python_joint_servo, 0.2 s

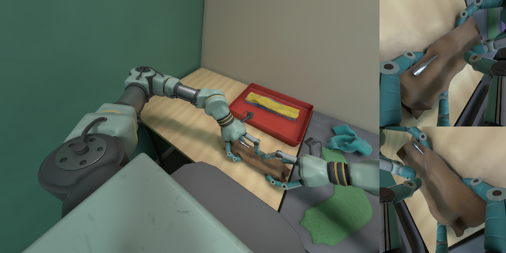R joints 83 49 -97 117 -86 49 -52, 417 -63 26, -5 71 -71, 5 -70 -71, 71, tips 0 -47 147, 37 19 146, -37 19 146. L joints 78 47 -91 122 -104 49 -29, 415 34 26, 5 -71 -70, 4 -70 71, 70, tips 0 47 147, 37 -19 146, -37 -19 146. Torso joints 250. Base. Camera 83 49 481, 49 41 -77, 64 -77 0
right.servo_j([1.452, 0.861, -1.689, 2.041, -1.497, 0.859, -0.904])
right.gripper.move(0.071)
right.move_thumb(0.000, -0.047, 0.147)
right.move_index(0.037, 0.019, 0.146)
right.move_middle(-0.037, 0.019, 0.146)
left.servo_j([1.364, 0.820, -1.591, 2.135, -1.811, 0.847, -0.500])
left.gripper.move(0.070)
left.move_thumb(0.000, 0.047, 0.147)
left.move_index(0.037, -0.019, 0.146)
left.move_middle(-0.037, -0.019, 0.146)
torso.move(0.250)
base.move(0.000, 0.000, 0.000)

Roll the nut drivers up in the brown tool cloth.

right.servo_j([1.450, 0.860, -1.690, 2.037, -1.495, 0.862, -0.910])
right.gripper.move(0.092)
right.move_thumb(0.000, -0.049, 0.147)
right.move_index(0.049, 0.029, 0.146)
right.move_middle(-0.049, 0.029, 0.146)
left.servo_j([1.363, 0.818, -1.592, 2.133, -1.810, 0.851, -0.500])
left.gripper.move(0.092)
left.move_thumb(0.000, 0.048, 0.147)
left.move_index(0.050, -0.030, 0.145)
left.move_middle(-0.050, -0.029, 0.145)
